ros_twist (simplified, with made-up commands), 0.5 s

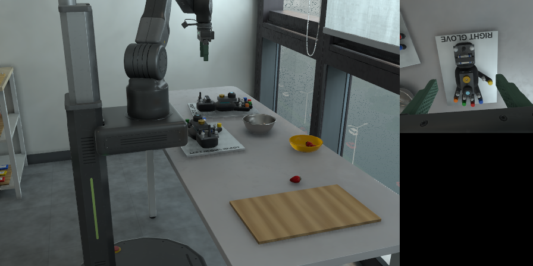R 405 477 269, 0 0 -100, 13 99 0, 90. Base. Camera -165 -1411 637, 26 90 -35, 96 -28 0

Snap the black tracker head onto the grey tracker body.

twist: {linear: {x: -0.018, y: 0.004, z: -0.003}, angular: {x: 0.00, y: 0.00, z: 0.00}}
gripper: {position: 0.090}
cmd_vel: {linear: {x: 0.000, y: 0.000}, angular: {z: 0.000}}
